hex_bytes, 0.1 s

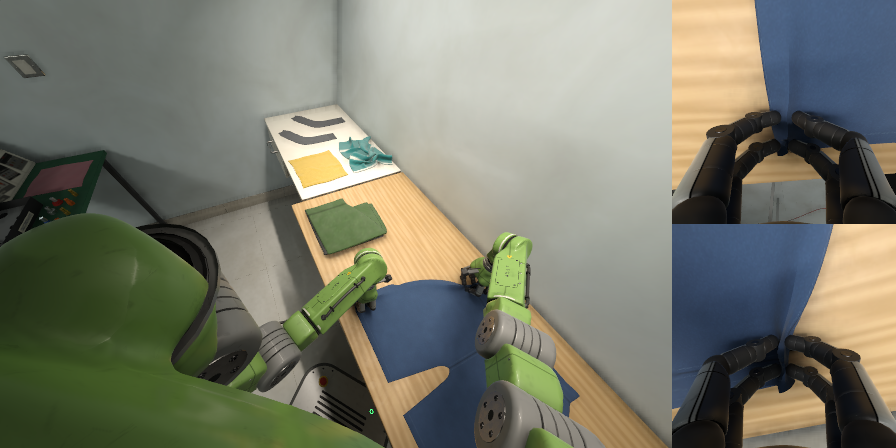R 495 789 339, 0 100 0, -14 0 99, 6, tips 18 -13 143, 18 9 141, -18 9 141, -18 -11 142. L 89 790 285, 0 100 -1, 28 0 -96, 11, tips 18 16 143, 18 -11 142, -18 -11 142, -18 13 142. Base. Camera 1604, 0 78 62, 100 0 0

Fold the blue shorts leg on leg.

8047F5801800800800FFF8007FE80C80081B82080081981D8007ED81D7FF80D806800800800FFF8007F180880080781080080380E8007F880E800800800
